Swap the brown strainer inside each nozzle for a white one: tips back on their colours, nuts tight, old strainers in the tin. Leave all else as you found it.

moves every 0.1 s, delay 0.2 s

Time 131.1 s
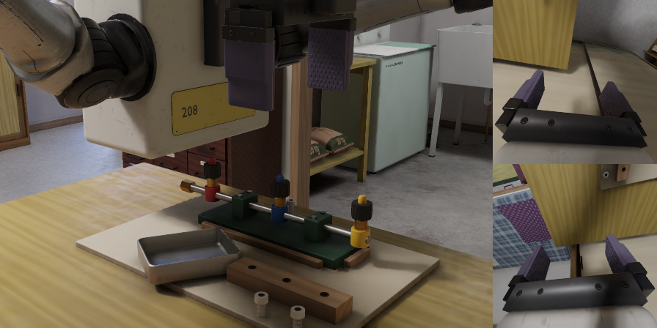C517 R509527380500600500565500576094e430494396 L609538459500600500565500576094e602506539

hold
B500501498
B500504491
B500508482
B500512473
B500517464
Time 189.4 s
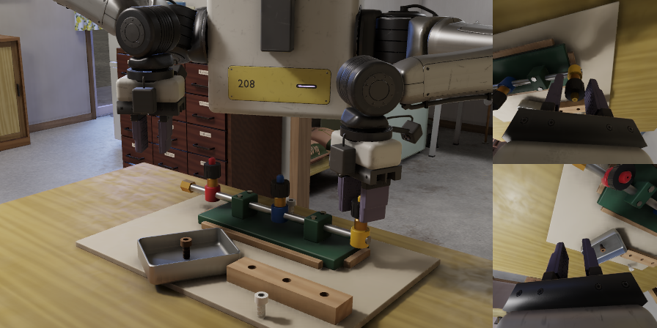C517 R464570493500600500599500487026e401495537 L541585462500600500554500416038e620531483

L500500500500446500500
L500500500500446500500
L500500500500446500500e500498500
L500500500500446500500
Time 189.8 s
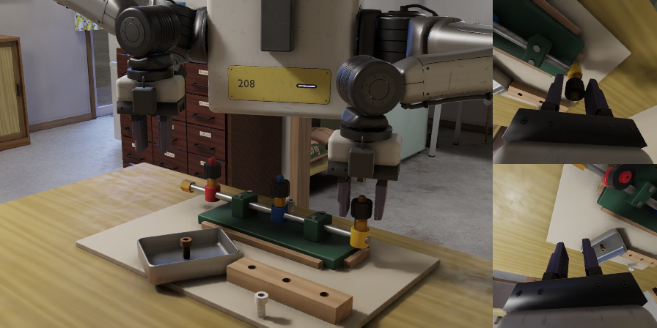C517 R464570493500600500599500487026e401495537 L541585462500600500598500481038e620531483

L500499500500446500500
L500500500500447500500e500499500
L501500500500446500500
L501500500500446500500
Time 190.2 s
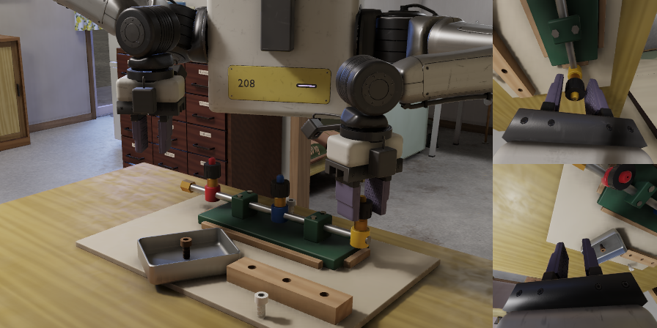C517 R464570493500600500599500487026e401495537 L541585462500600500582500557038e619531483

L500500500500446500500e499497500
L500500500500446500500
L500499500499446500500
L500500500500446500500
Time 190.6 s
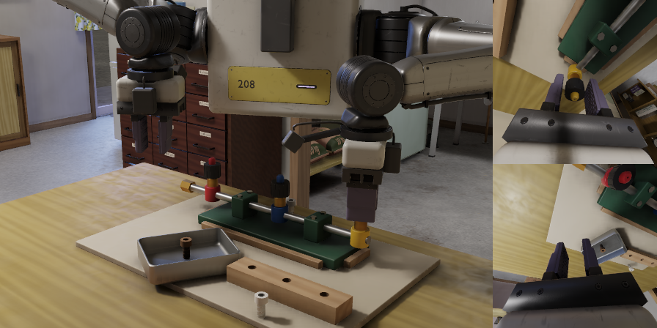C517 R464570494500600500599500487026e401495538 L541585462500600500516500599038e620530483

L500501500500447500500
L500500500500446500500e500498500
L500499500500446500500
L500499500500446500500
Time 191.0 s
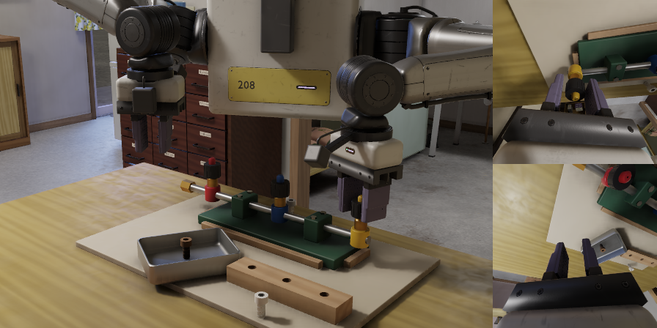C517 R464570493500600500599500487026e401495538 L541585462500600500440500580038e620531483

L500501500500446500500
L500500500500446500500e499496500
L500500500500446500500
L500500500500447500500
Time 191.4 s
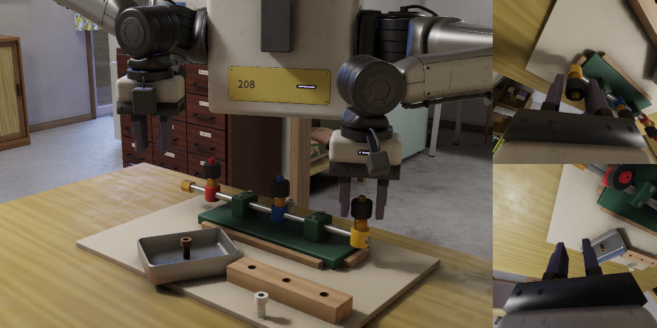C517 R464570494500600500599500487026e401495538 L541585462500600501401500512038e620530483

L500500500500447500500
L500500500500446500500
L500500500500446500500e500498500
L500500500500450500500
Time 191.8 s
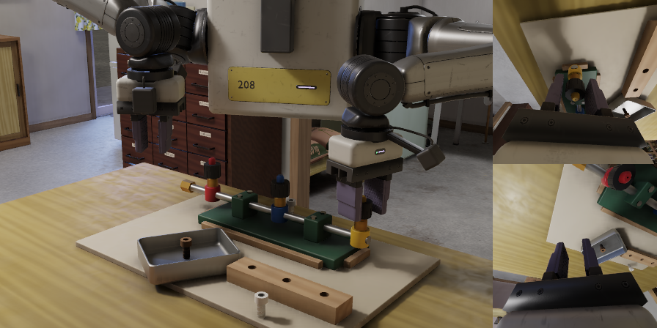C517 R464570493500600500599500487026e401495538 L541585462500600500422500437038e620530483

L499500500500468500500
hold
hold
L500500500500500500463
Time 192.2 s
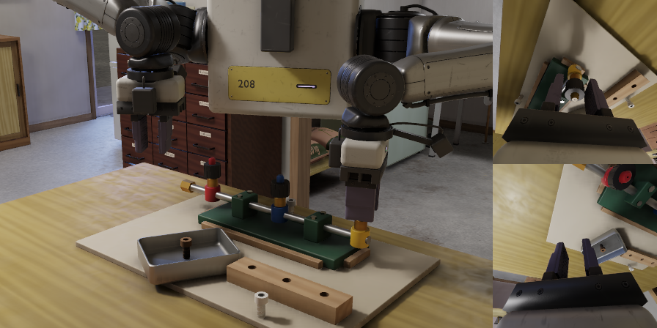C517 R464570493500600500599500487026e401495537 L541585462500600500470500405038e620529483

hold
hold
hold
hold
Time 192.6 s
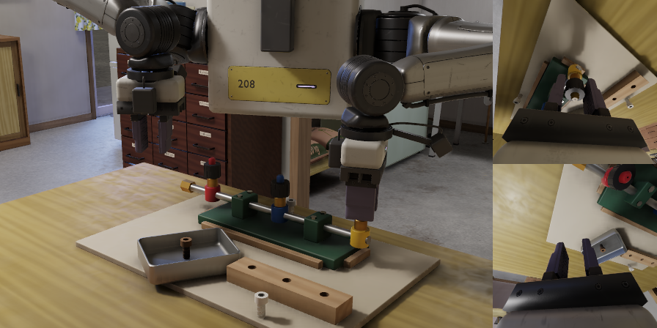C517 R464570493500600500599500487026e401495537 L541585462500600500470500405028e620529483

hold
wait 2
L500500500500523500500
L500500500500545500500
L500500500500553500500e500499500
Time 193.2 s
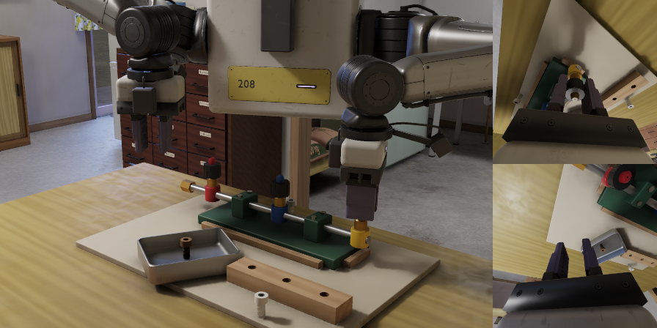C517 R464570493500600500599500487026e401495538 L541585462500600500466500406027e620529483

L500500500500554500500
L500500500500554500500
L500500500500554500500
L500500500500554500500e500499500
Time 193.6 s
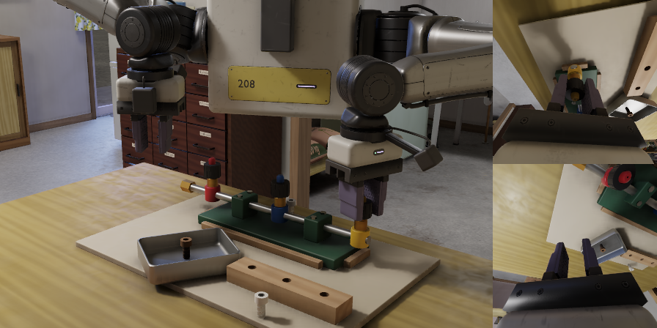C517 R464570493500600500599500487026e401495537 L541585462500600500409500458027e619529483

L500500500500554500500
L500500500500554500500
L500500500500554500500
L500500500500553500500e500499500
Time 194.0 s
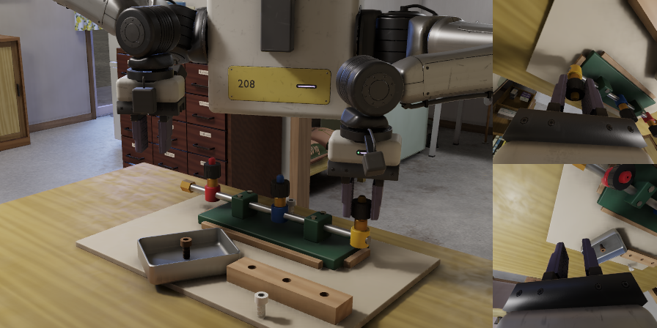C517 R464570493500600500599500487026e401495537 L541585462500600500407500536027e619530483

L500500500500554500500
L500500500500554500500
L500500500500554500500e500500500
L500500500500554500500
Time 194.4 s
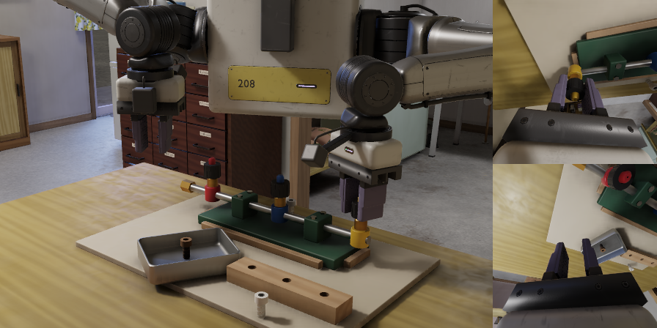C517 R464570493500600500599500487026e401495537 L541585462500600500461500592027e619530483

L500500500500554500500
L500500500500554500500
L500500500500554500500e502497501
L500500500500553500500
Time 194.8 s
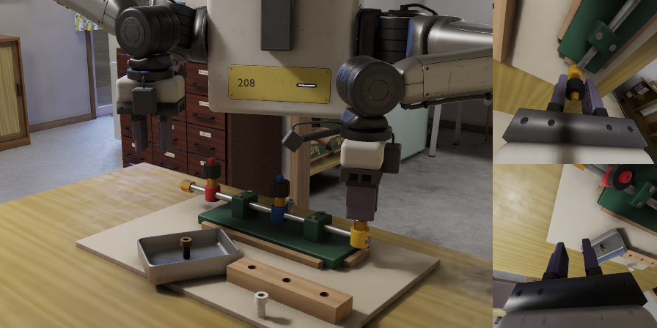C517 R464570493500600500599500487026e401495537 L541585462500600500539500592027e620531483

L500500500500554500500
L500500500500554500500
L500500500500554500500
L500500500500554500500e500499500
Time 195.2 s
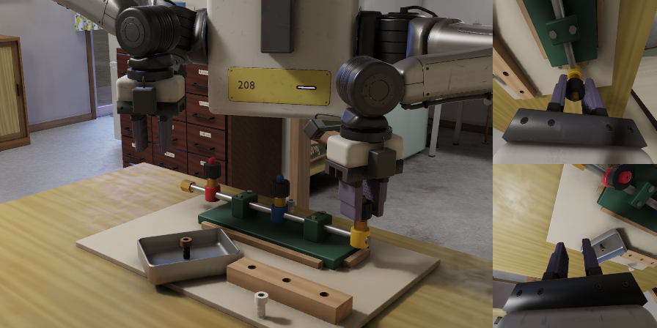C517 R464570493500600500599500487026e401495538 L541585462500600500593500536027e620531483

L500500500500554500500
L500500500500553500500
L500500500500553500500
L500500500500554500500e500499500
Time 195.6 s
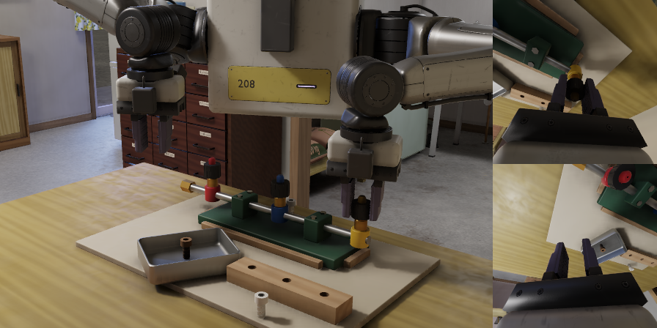C517 R464570493500600500599500487026e401495538 L541585462500600500591500458027e620531483

L500500500500551500510
L500500500500532500500
hold
hold
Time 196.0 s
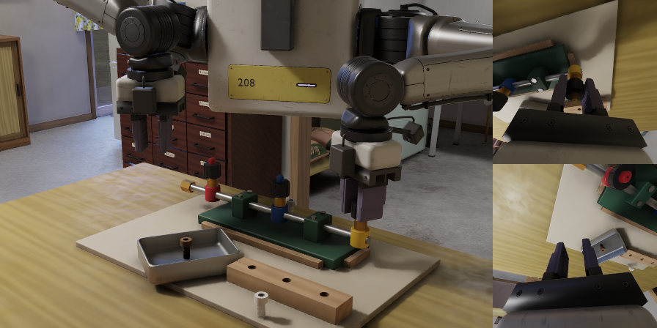C517 R464570493500600500599500487026e401494537 L541585462500600500538500407027e620531483

L500500500500500500500
hold
hold
L500500500500477500500
L500500501500455500500e499497500
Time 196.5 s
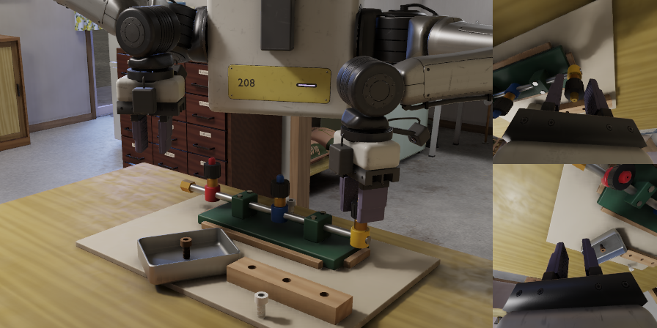C517 R464570493500600500599500487026e401495537 L541585462500600500534500406037e620531483

L500500501500447500500
L500500500500446500500
L500499500500446500500
L500500500500447500500
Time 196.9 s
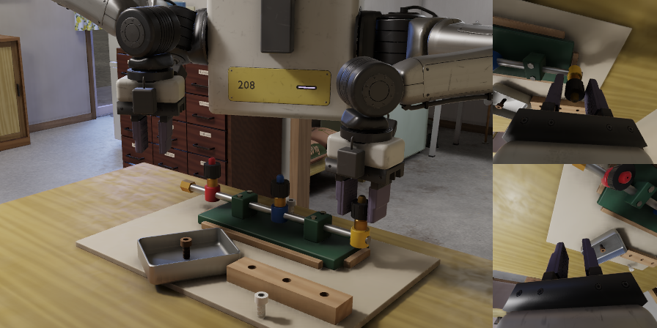C517 R464570494500600500599500487026e401495538 L541585463500600500583500444037e620531483

L500500500500446500500e500497500
L500501500500446500500
L500500500500446500500
L500500500500446501500
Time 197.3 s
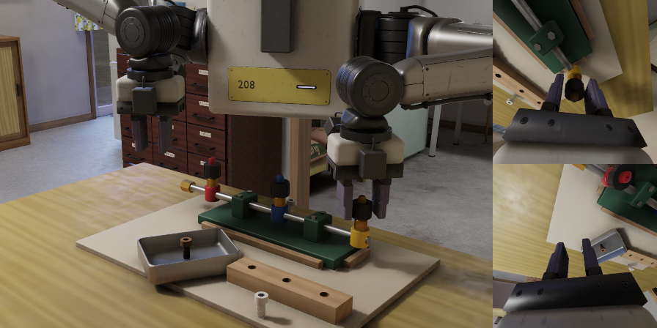C517 R464570493500600500599500487026e401495538 L541585463500600500598500520037e620531483

L500500500500446501500e499498500
L500500500500446500500
L500499500500447500500
L500500500500447500500
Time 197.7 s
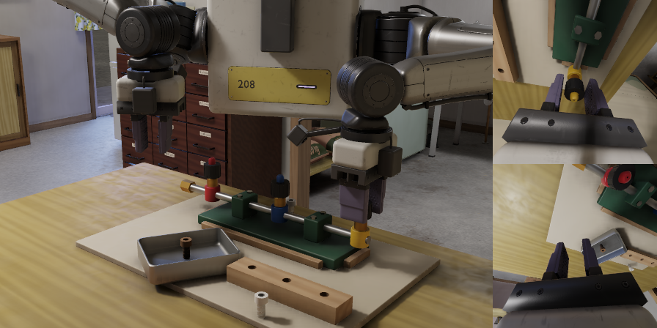C517 R464570493500600500599500487026e401495538 L541585463500600500553500585037e620531483

L500500500500446500500e500498500
L500500500500446500500
L500500500500446500500
L500500500500446500500
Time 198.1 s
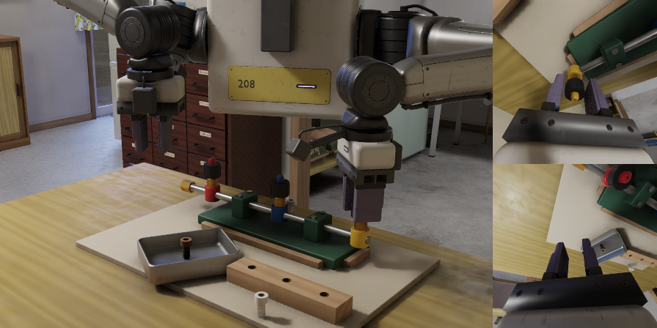C517 R464570493500600500599500487026e401495537 L541585463500600500476500597037e620530483

L500500500500446500500e500499500
L500500500500446500500
L500500500500446500500
L500500500500446500500e499497500
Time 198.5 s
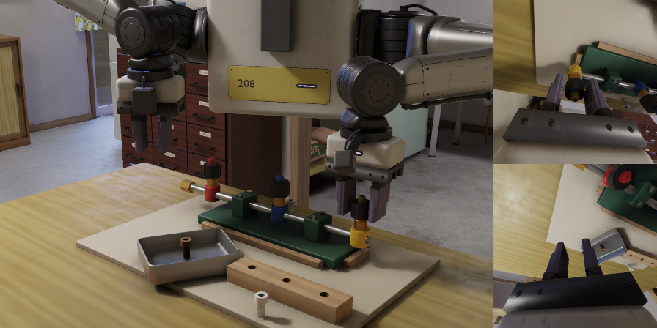C517 R464570493500600500599500487026e401495537 L541585463500600500413500550037e620530483

L500500500500446500500
L500500500500446500500
L500500500500447500500
L500500500500447500500
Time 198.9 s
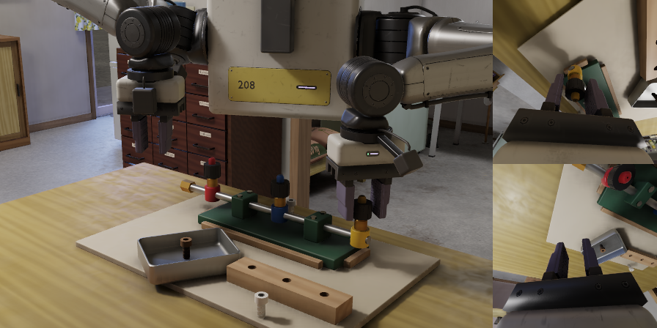C517 R464570493500600500599500487026e401495538 L541585463500600500404500472037e620530483

L500500500500446500500e500497500
L500500500500450500500
L500500500500469500500
L500500500500488500500
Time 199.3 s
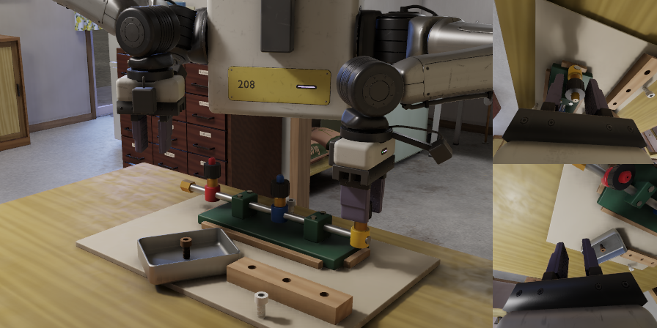C517 R464570493500600500599500487026e401495538 L541585463500600500452500412037e620530483

L500500500
L500500500500500500495
hold
hold
hold
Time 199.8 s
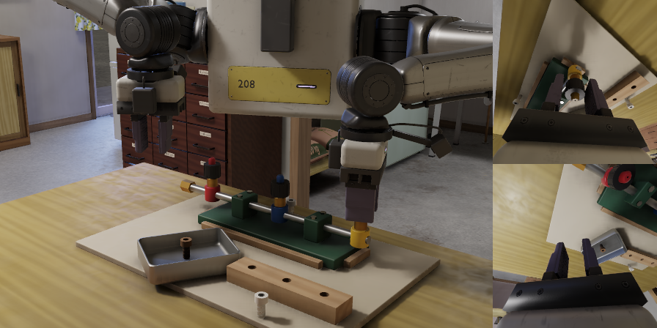C517 R464570493500600500599500487026e401495537 L541585463500600500470500405037e620530483

L500500500500500500495
L500500500500500500495
L500500500500500500495
hold
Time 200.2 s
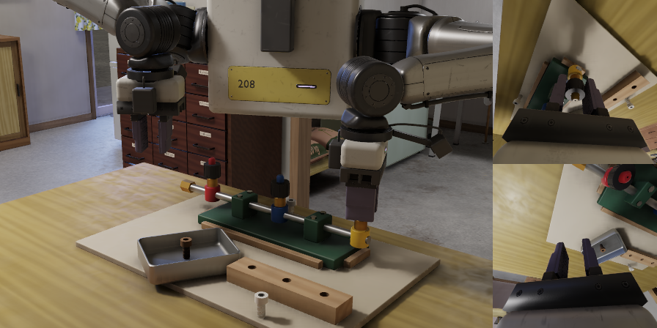C517 R464570493500600500599500487026e401495538 L541585462500600500470500405028e620530483

hold
L500500500500500500495
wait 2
L500500500500523500500
L500500500500546500500
L500500500500554500500e500500500
L500500500500555500500
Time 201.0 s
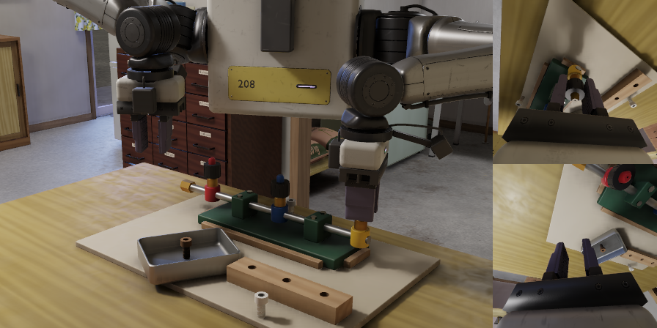C517 R464570493500600500599500487026e401495538 L541585463500600500458500409028e620530483

L500500500500555500500
L500500500500555500500e499498500
L500500500500555500500
L500500500500555500500
